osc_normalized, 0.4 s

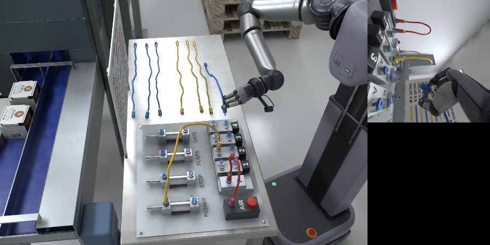R 462 -115 132, 80 -30 -52, 59 53 61, 3, tips 15 28 90, 15 48 91, 5 38 52, -8 36 47. Base. Camera 897 544 893, -29 -62 -73, -91 42 -1

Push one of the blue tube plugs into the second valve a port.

[0.036, 0.159, 0.051, -0.333, -0.072, 0.284, 1.00, 0.000, 0.000, 0.000, 0.000, 0.000, 0.000, 0.000, 0.000, 0.000, 0.000, 0.000, 0.000, 0.000, 0.000, 0.000]
